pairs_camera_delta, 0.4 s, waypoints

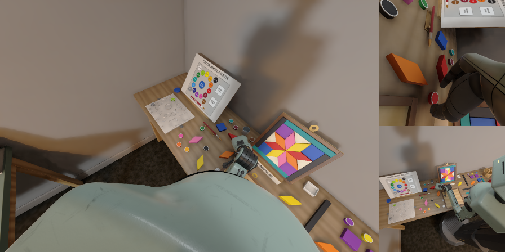R 300 143 782, 46 47 75, -10 -82 57, 27, tips 19 24 149, 20 88 150, 8 53 89, -13 48 79. Base. Camera 765, 0 -57 -82

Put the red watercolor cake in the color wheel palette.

position x=+6 y=+6 z=+11 rotation rx=+0.0 ry=-0.8 rz=+0.9 grip=-5 thumb thumb_x=+0 thumb_y=+5 thumb_z=+0 index index_x=+0 index_y=-4 index_z=+0 middle middle_x=+0 middle_y=+0 middle_z=+0 ring ring_x=+0 ring_y=+0 ring_z=+0 | base forward=+0 left=+0 turn_left=-0.1
